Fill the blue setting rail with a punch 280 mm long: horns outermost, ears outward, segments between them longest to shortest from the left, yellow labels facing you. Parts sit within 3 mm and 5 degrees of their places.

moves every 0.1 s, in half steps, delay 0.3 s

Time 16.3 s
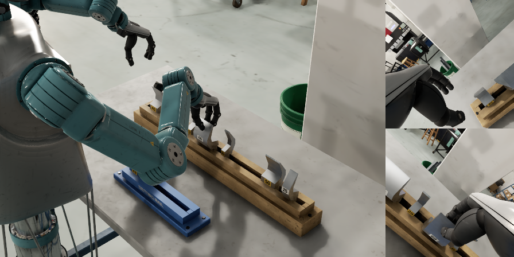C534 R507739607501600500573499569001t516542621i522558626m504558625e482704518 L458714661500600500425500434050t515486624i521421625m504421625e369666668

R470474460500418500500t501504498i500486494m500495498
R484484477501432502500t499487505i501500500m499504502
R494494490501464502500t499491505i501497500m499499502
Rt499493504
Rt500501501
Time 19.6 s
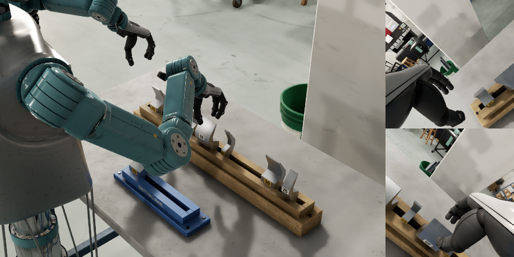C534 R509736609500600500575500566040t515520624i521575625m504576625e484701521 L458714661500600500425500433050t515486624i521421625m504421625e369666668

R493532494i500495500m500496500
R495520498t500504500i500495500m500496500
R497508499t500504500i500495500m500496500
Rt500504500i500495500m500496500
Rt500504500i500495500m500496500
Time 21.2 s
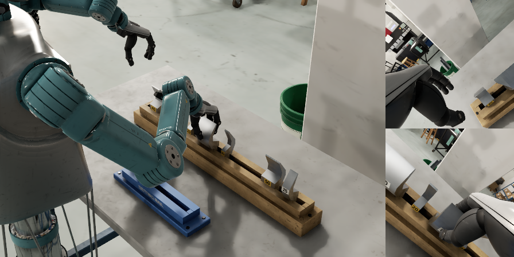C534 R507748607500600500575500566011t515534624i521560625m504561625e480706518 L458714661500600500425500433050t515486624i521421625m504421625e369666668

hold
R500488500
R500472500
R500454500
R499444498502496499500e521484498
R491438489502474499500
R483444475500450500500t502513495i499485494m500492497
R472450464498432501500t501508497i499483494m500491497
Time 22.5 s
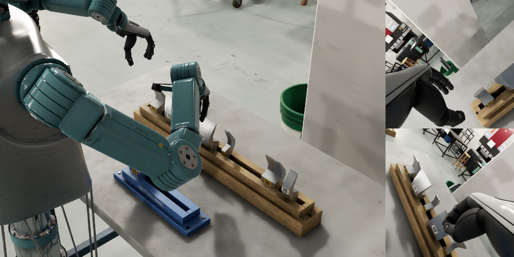C534 R502729600501600500531499595000t516550619i521556625m505554623e490699508 L458714661501600500425501434050t515486624i521421625m504421625e369666668

Rt500500501i500495500m500496500
Rt500503499i500496499m500498499
R500502500t501511496i499492497m501496498
Rt502518493i499488495m501494497
Rt502515494i499489495m500496498
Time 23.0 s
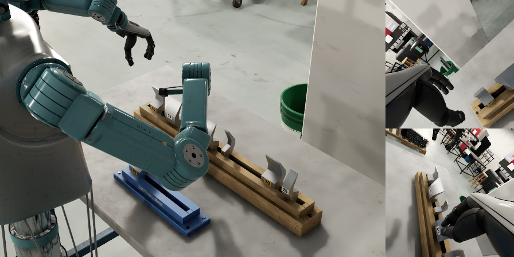C534 R500728598500600500508500600000t515540624i521553626m504552625e494696504 L458714661500600500425500433050t515486624i521421625m504421625e369666668

R504498505500510500500t502510496i499492496m500498499
R516492522500540500500t501497499i500504500m500508501
R526488537500572500500t500479502i501520502m500517502
R531492543500592500500t500470501i501524501m500527501
R533502543500592500500i500523500
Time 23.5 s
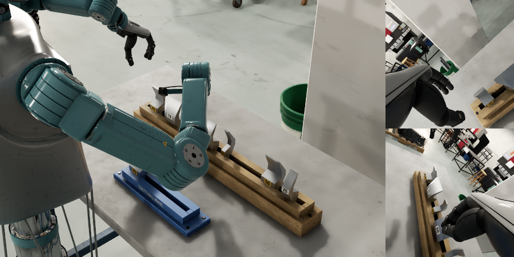C534 R501728599500600500514500599000t514544623i521552625m504551624e494696504 L458714661500600500425500434050t515486624i521421625m504421625e369666668

R527516539500564500500i499512499
R521522528499534498500m500504500
R510514513t501499500
R503504503m500501500
hold
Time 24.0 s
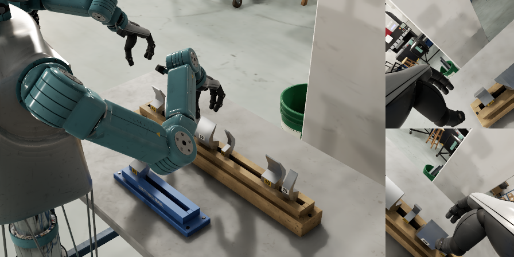C534 R509728609499600500572501569049t515515624i521579626m504578625e487698520 L458714661500600500425500433050t515486624i521421625m504421625e369666668

hold
R500520500t500504501i500496500m500496500
R499538498502500499500t500505501i500495500m500495500
R498548494t500505500i500495500m500495500
R494550492t500505500i500494500m500495500
R492550490t500505500i500494500m500495500
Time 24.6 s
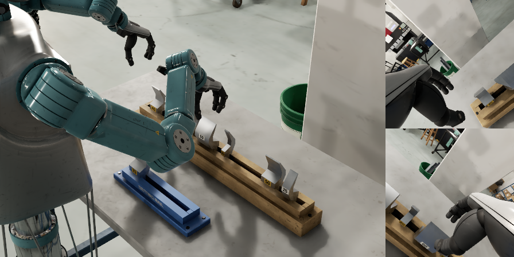C534 R510731610500600500574500567049t515515624i521579626m504579625e486699522 L458714661500600500425500434050t515486624i521421625m504421625e369666668

R490546491i500494500m500495500
R491538493t500504500i500494500m500495500
R493530494t500505500i500494500m500495500
R498518496t499505500i500494500m500495500
Rt499505500i500494500m500495500
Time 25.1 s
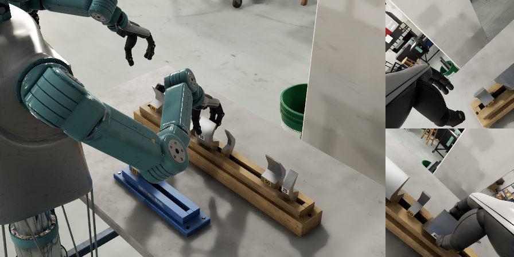C534 R508744608500600500574500567032t516522625i521570626m504570625e482703519 L458714661500600500425500433050t515486624i521421625m504421625e369666668

R500500500t500505500i500494500m500495500
Rt500505500i500494500m500495500
Rt500506500i500499500m500495500
Rt500501500i500500499m500495500
Rt501507498i500492498m500498499
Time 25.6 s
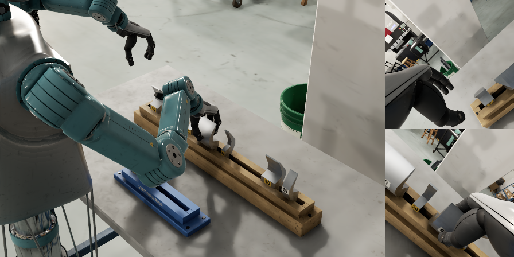C534 R507748607500600500574500567017t515529625i521561626m504562625e481705518 L458714661500600500425500433050t515486624i521421625m504421625e369666668

Rt502518494i499484495m500494497
Rt503529488i499478492m500491495
Rt503531486i498478490m500490495
Rt503531486
hold
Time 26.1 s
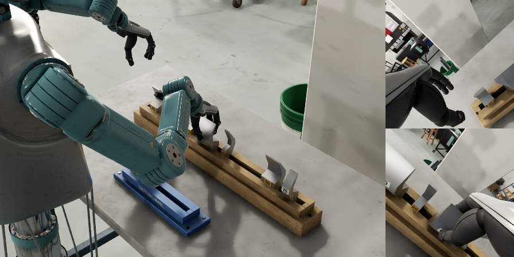C534 R507748607500600500574500567012t515532625i521558626m504559626e481705518 L458714661500600500425500433050t515486624i521421625m504421625e369666668

Rm501492496
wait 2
R496498502500506500500t503532486i492479490
R499496503500512500500
R499494503500510500500
R500488500
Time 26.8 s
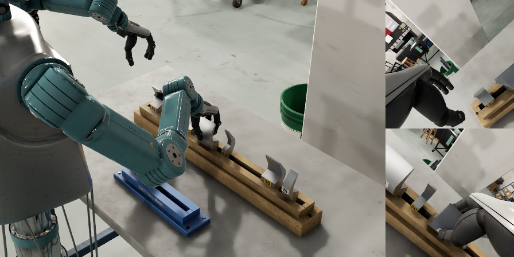C534 R508748607500600500575499566010t516532625i528556626m504558625e481705518 L458714661500600500425500434050t515486624i521421625m504421625e369666668

R502482499t507531487i501479491
R502474499
R500470500e512488502
R498468501e512488503
R498464501
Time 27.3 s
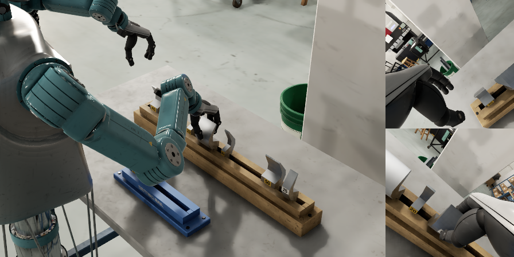C534 R507747607500600500579500561010t514532624i519557626m504559625e480705519 L458714661500600500425500434050t515486624i521421625m504421625e369666668

R498466501
R500474500
R500488500
hold
hold
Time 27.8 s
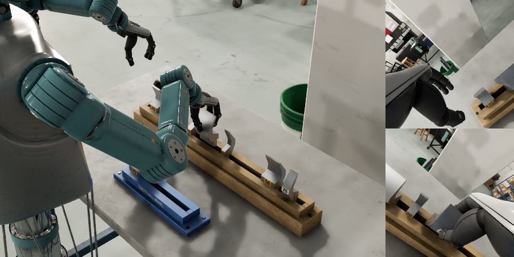C534 R507740607500600500579500561010t515532624i522557626m505558625e482703519 L458714661500600500425500433050t515486624i521421625m504421625e369666668

hold
hold
R498494501
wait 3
R492476490500484500500t506532486i498479490
R483458481500464500500
R480454474502442499500
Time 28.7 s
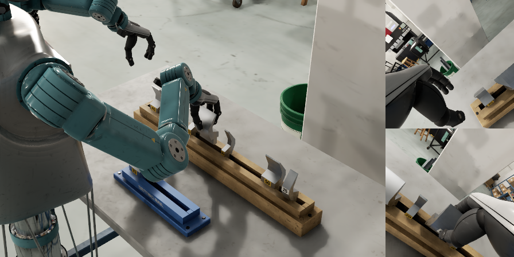C534 R507739607500600500579500561010t515532624i522557626m505558625e483703520 L458714661500600500425500434050t515486624i521421625m504421625e369666668

R477464471502424499500i502480491m500494497
R476472469500416500500
R474476470500416500500
R477478471500416500500
R477482471501414502500
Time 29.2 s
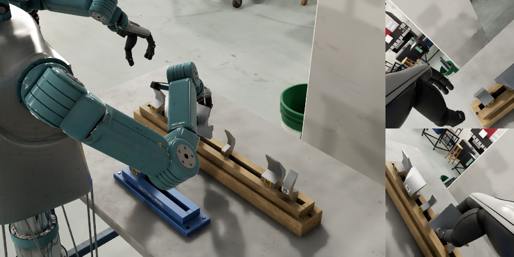C534 R503731602500600500543499590010t518532625i522557626m504557624e489700510 L458714661500600500425500434050t515486624i521421625m504421625e369666668

R478484473501414502500t503533485i493481490
R478486474501416502500
R478486474501416502500
R478488473501416502500
R476488473501416502500i498480491
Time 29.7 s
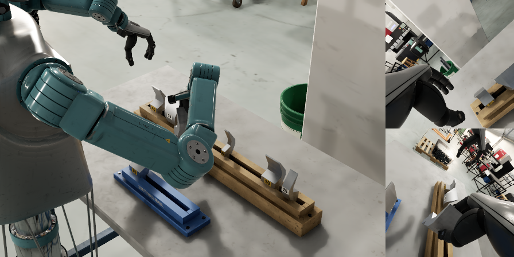C534 R496728594501600500467500595010t516532625i524556625m504558624e496693503 L458714661500600500425500433050t515486624i521421625m504421625e369666668

R476490473501414502500
R474494474499414503500
R474496474498416501500
R471498473498416501500
R471502471498416501500e499476544
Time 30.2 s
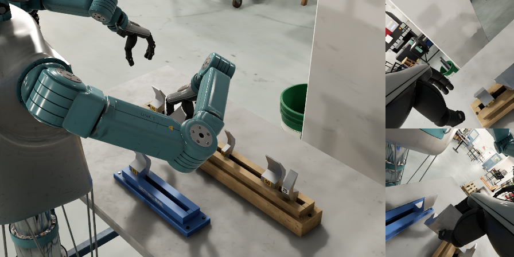C534 R490727587500600501411499545010t516532624i521557625m504558624e499688510 L458714661500600500425500433050t515486624i521421625m504421625e369666668

R469510474498416501500e506460541
R468518475498418501500e508454540
R465530478498426501500e498470536
R465544480498440501500e492488532
R469552487498466501500e487506521
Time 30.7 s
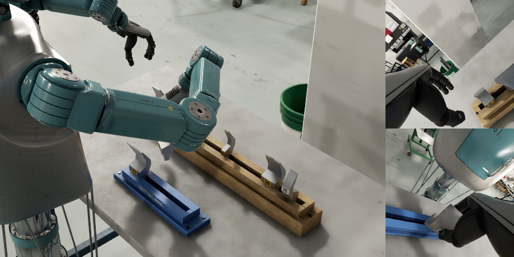C534 R483729581500600500405500470010t516532624i521557625m504558624e499681521 L458714661500600500425500433050t515486624i521421625m504421625e369666668

R474554494e485520511
R480544498e487520505
R485530500e491514504
R491512499
hold
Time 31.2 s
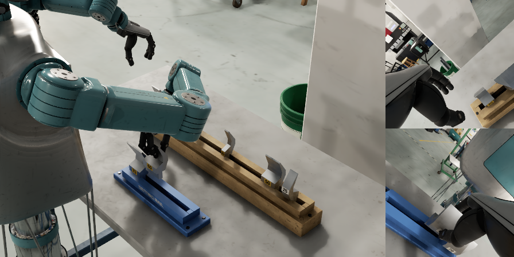C534 R475743577499600499421499438010t516532624i521557625m504558624e496680528 L458714661500600500425500434050t515486624i521421625m504421625e369666668

hold
hold
hold
R500496500501498502500
R498500501502498504500
R498504501502498504500
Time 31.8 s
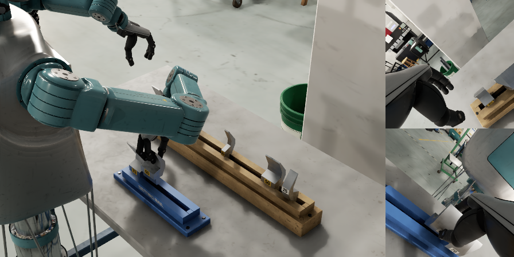C534 R473746577499600499421499439010t516532624i521557625m504558624e495682528 L458714661500600500425500434050t515486624i521421625m504421625e369666668

R498506501502498504500
R498506501502498504500
R498504501
R500504500
R500504500t503532486m501493498
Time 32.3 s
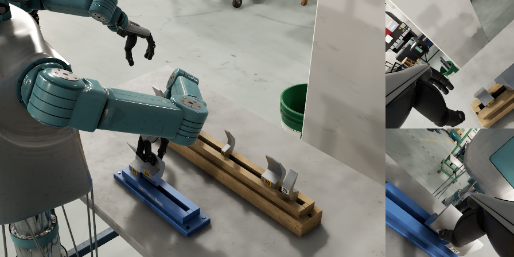C534 R473748577497600501422498437010t516532624i521557625m504558624e494683528 L458714661500600500425500433050t515486624i521421625m504421625e369666668

R498504501
R496504502
R496504502
R499506503
R499506503
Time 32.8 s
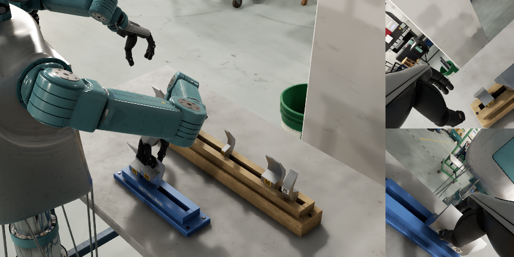C534 R473750578496600501422498437010t515532624i521557625m505558625e494684528 L458714661500600500425500433050t515486624i521421625m504421625e369666668

R498504501
R498504501
R498506501
hold
R498498501
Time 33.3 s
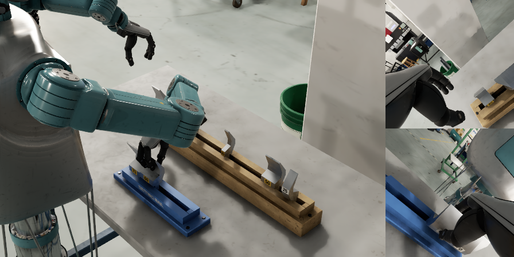C534 R472753578496600501422498437010t515532624i521557625m505558625e492685529 L458714661500600500425500433050t515486624i521421625m504421625e369666668

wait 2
R498500501t502517494i499490496m500496498 L516520496
Rt499500500i500499500m500499500 L534540492
Rt500499500i500501500m500501500 L546554490
Rt500499500i500502500m500502500 L547556489
Rt500499500i500502500m500503500 L541550489
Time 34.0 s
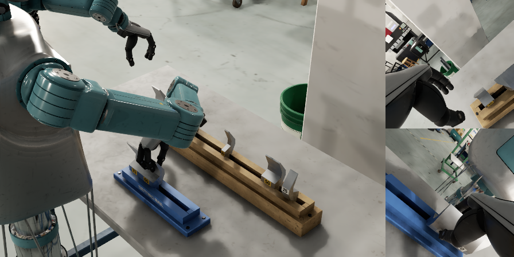C534 R472754578496600501422498437010t515532624i521557625m505558625e492686530 L459716661500600500425500433050t515486624i521421625m504421625e371667668

Rt500498500i500503500m500503500 L531538491
Rt500494499i500510499m500508500 L516520496
Rt500490499i500514499m500513500 L506506500
Rt500486500i500517500m499517500
R500498500t500490500m499511500 L500498500500500500500
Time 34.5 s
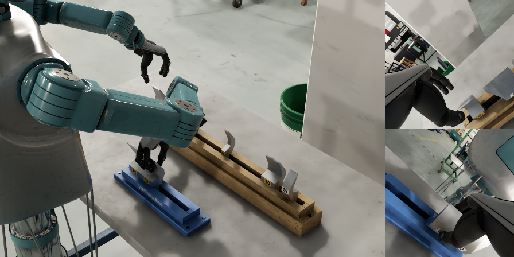C534 R472754578496600501422498437016t515529625i521560626m505561625e492686530 L470729658500600500425500433050t515486624i521421625m504421625e381674664

R498486496
R495470493
R492456490
R489444489500502500500
R494424490498510501500e527470478
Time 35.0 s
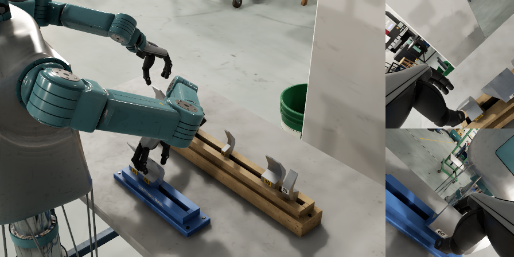C534 R472753578496600501422497437049t515515624i521579625m504579625e492686529 L471730658500600500425500433050t515486624i521421625m504421625e382675664

R507408491498524501500e534462468
R535412479500552500500e543466432
R560430466500580500500e545472396
R576452459498594501500
R578472459499596503500
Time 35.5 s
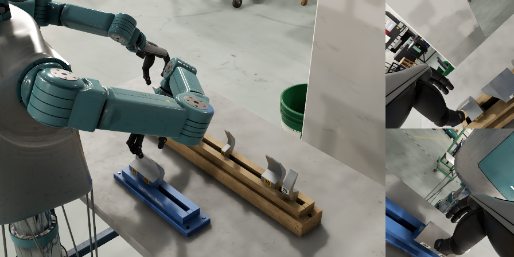C534 R471735575497600501417498444050t515514624i521579625m504579625e499679523 L471729658500600500425500433050t515486624i521421625m504421625e382675664

R577484461498594501500
R573488463498594501500
R571490463500594500500e493478390
R570490464500594500500
R570490464498594501500
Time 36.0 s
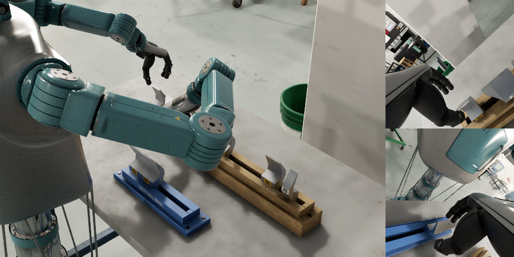C534 R489723566499600503402498521050t515514624i521579625m504579625e506674493 L471729658500600500425500433050t515486624i521421625m504421625e382675664

R568490465498594501500
R570490464498594501500
R571488463500594500500
R573490463500594500500
R575488462500594500500
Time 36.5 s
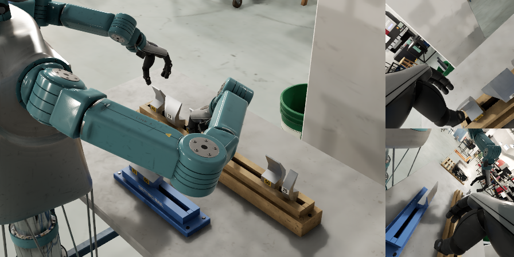C534 R508721556501600501454499589050t515514624i521579625m504579625e502668467 L471729658500600500425500433050t515486624i521421625m504421625e382675664

R579488460499594503500
R582486459501590502500
R577488461500576500500
R566490466500558500500e503492501
R554494473500536500500
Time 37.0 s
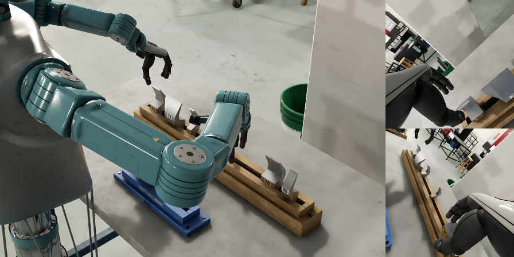C534 R528718546500600500537500593050t515514624i521579625m504579625e497662455 L471729658500600500425500433050t515486624i521421625m504421625e382675664

R540494481500516500500
R521498489498506501500 L500500500
hold
R500500500
hold
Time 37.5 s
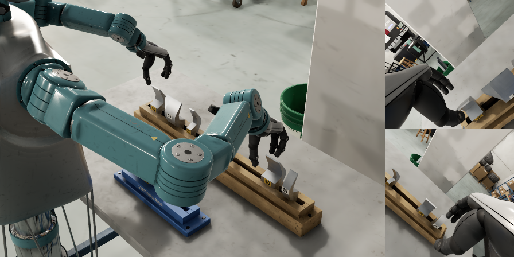C534 R544715537500600501574500567050t515514624i521579625m504579625e497661454 L471729658500600500425500433050t515486624i521421625m504421625e382675664

L500504500t500497500i500503500m500503500
L500520500t500495500i500505500m500505500
L500536500t500495500i500505500m500505500
L503546501t500496500i500505500m500505500e504512494
L504550505t500496500i500506500m500505500
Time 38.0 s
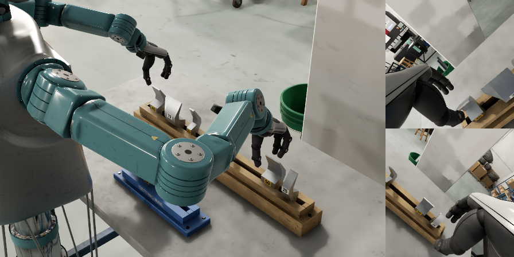C534 R545715537500600500575500567050t515514624i521579625m504579625e497661454 L471730658500600500425500433047t515485624i521423626m504423625e382675664

L508548508t500496500i500505500m500505500
L511546511t500496500i500506500m500505500
L508538508t500496500i500506500m500505500
L504528505t500496500i500506500m500505500
L502516504t500496500i500506500m500505500
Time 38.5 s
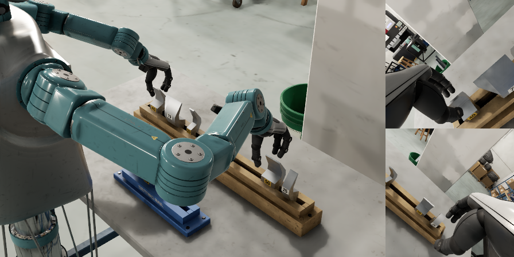C534 R545715537500600500575500567050t515514624i521579625m504579625e497661454 L472742659500600500425500433032t515478624i521431626m504431625e383679662

Lt500496500i500506500m500505500
Lt500496500i500506500m500505500
Lt500495500i500501499m500505500
L499500498t500495500m500499500
Lt499500500i500501499m500501500
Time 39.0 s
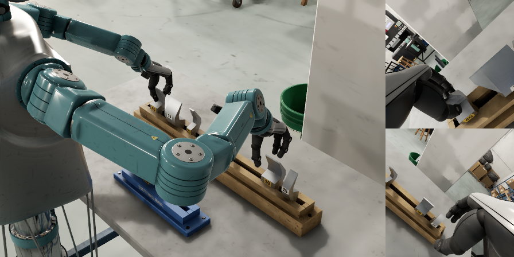C534 R545715537500600500575500567050t515514624i521579625m504579625e497661454 L473748660500600500425500433019t515472624i521439626m504438625e385682660

Lt500494498i500509498m500504498
Lt501486495i499515496m500508497
Lt502481493i499517494m500509496
L499500498
hold
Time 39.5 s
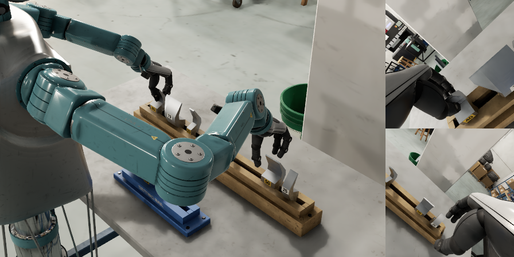C534 R545715537500600500575500567050t515514624i521579625m504579625e497661454 L473748660500600500425500433013t515468624i521441626m504440625e385682660

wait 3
L499486498
L499470498
L501454497
L498444496
L495428487
L491422473e497468514
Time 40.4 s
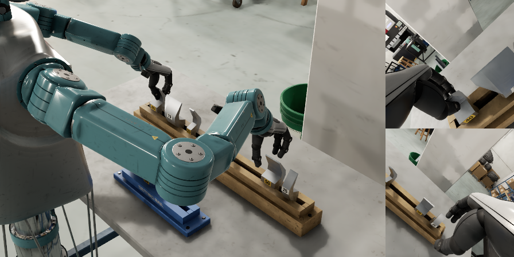C534 R545715537500600500575500567050t515514624i521579625m504579625e497661454 L473746660500600500425500433011t515467623i522442626m504441625e384681661

L479434439e499476509
L468452407e503492501
L471470384e522508491
L484482374e547520478
L509486372e576524464
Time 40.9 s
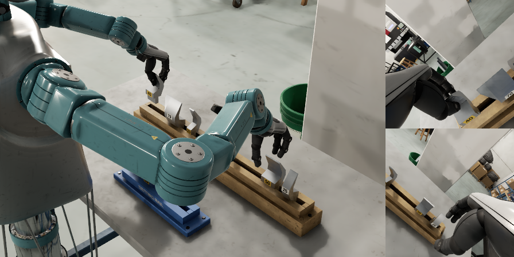C534 R545715537500600500575500567050t515514624i521579625m504579625e497661454 L471730654500600500425501433011t515468624i522442626m504441625e383675664

L532482374500500500500e598522448
L548480376e607518435
L554480380e606512423
L556480381500500500500e601504414
L556478381e593498407
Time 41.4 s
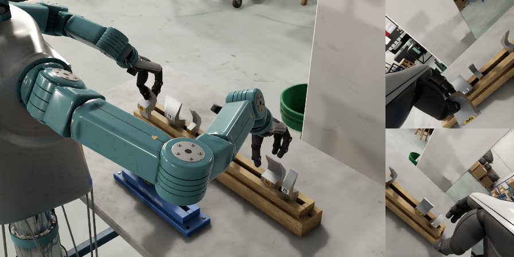C534 R545715537500600500575500567050t515514624i521579625m504579625e497661454 L469724622501600500425501433011t515468624i522442626m504441625e397680656

L554482382e584496402
L550490381e576482401
L539516386501500497500e563474408
L523544399e540492416
L497572432e511524443
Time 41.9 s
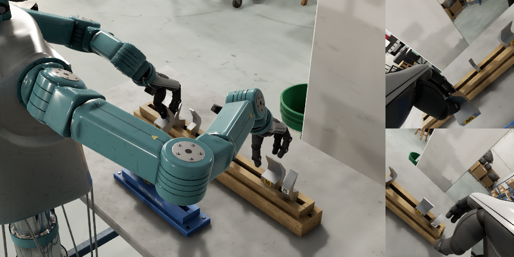C534 R545715537500600500575500567050t515514624i521579625m504579625e497661454 L484720590501600501426501433011t515468624i522442626m504441625e423681633

L478586464e483552470
L471582488e466568486
L472568496t503482494i498515494e465562493
L478548499e470546495
L485532500e474536496
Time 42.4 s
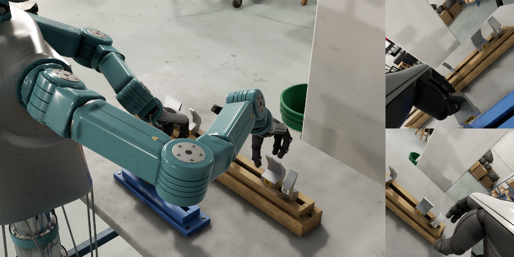C534 R545715537500600500575500567050t515514624i521579625m504579625e497661454 L487734568502600502426503433011t515468624i522442626m504442625e430684614

L492516501
hold
hold
hold
L500498500500502500500
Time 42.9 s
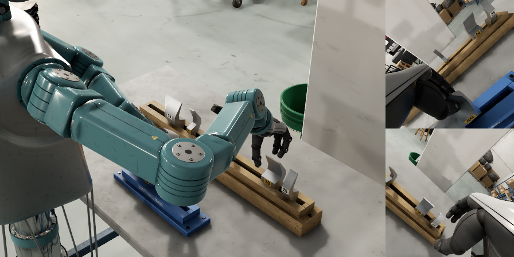C534 R545715537500600500575500567050t515514624i521579625m504579625e497661454 L482746568502600502426502433011t516468624i520442625m504442625e423696612

L500502500
L499504503500504500500
L499506503502504499500e491510499
L501506502e490514496
L500508500e489514494
L500506500e492510497
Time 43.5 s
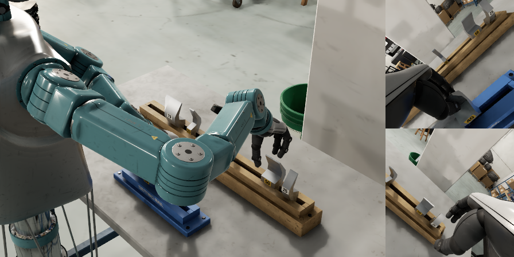C534 R545715537500600500575500567050t515514624i521579625m504579625e497661454 L482747568502600502424503435011t516468624i520442626m504442625e423696613

L498508501
L498506501t501482494
L497506503
L497506503
L498506501
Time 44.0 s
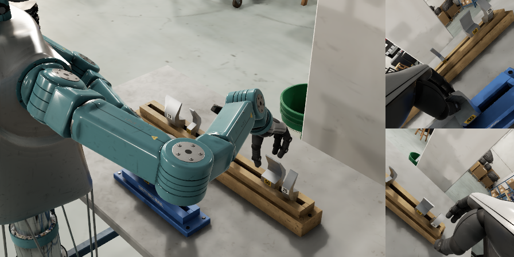C534 R545715537500600500575500567050t515514624i521579625m504579625e497661454 L482750568502600503424504435011t516468624i520442625m504442625e420699612

L498506501
L498506501
L498508501
L500508500
L500504500e493508494
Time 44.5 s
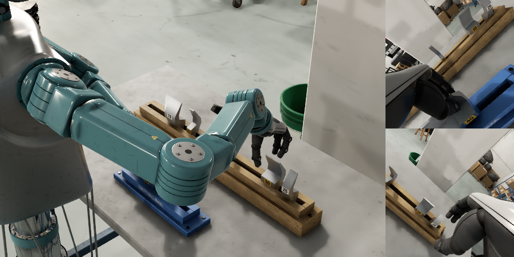C534 R545715537500600500575500567050t515514624i521579625m504579625e497661454 L482752569502600503424504435011t515468624i520442625m504442625e419700612

hold
hold
hold
R516510513 L498502501t501490497i500508497m500503498
R532520525 L498500501t501500500i500501500m500501500
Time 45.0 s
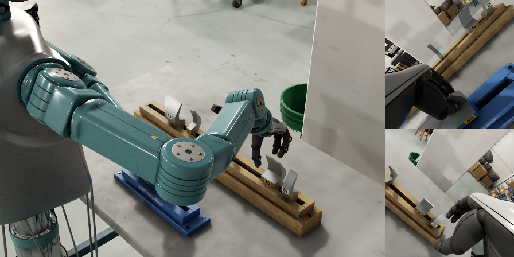C534 R545715537500600500575500567050t515514624i521579625m504579625e497661454 L482754569502600503424504435011t515468624i520442625m504442625e418701611

R548534536 Lt500501500i500499500m500499500
R558540541 L500500500t500502500i500499500m500498500
R556544540 Lt500502500i500498500m500498500
R547540534 Lt500502500i500498500m500497500
R537534526 Lt500508500i500489499m500491500
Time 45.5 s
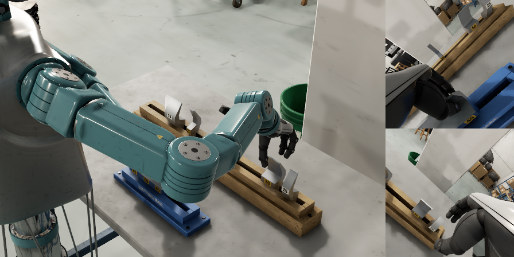C534 R551719541499600500575501567050t515514624i521579625m504579625e500664460 L482754569502600502424503435013t515470624i520441626m504441625e418701611

R527526519 L499498498t500513500i500485499m500485500
R513516510 L497484497t500514500i500484499m500484500
R503506503 L493468494t500508500i500490500
L490452491
L487440490
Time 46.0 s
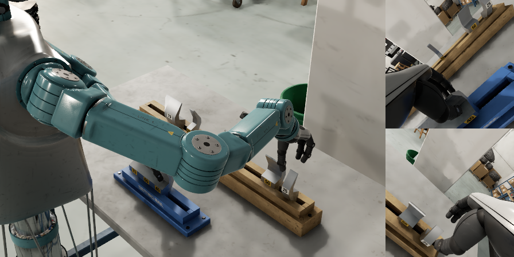C534 R562729549499600500575501567050t515514624i521579625m504579625e504670474 L481754569502600503424503435032t515478624i521431625m504431625e418701611

L488418498e518476512
L491402515e528456530
L481412553e523438571
L471434590e497444601
L462460616499500503500e462464611
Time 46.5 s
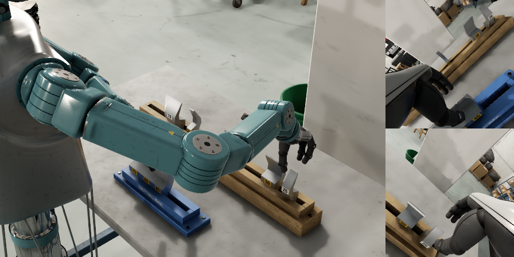C534 R563729550500600500575500567050t515514624i521579625m504579625e504671475 L479740568503600502424504435050t515486624i521421625m504421625e420698613

L459478624e437478609
L459486626499498503500e424480603
L459488626e414476595
L459488626e405472588
L459488626501498502500e399466579
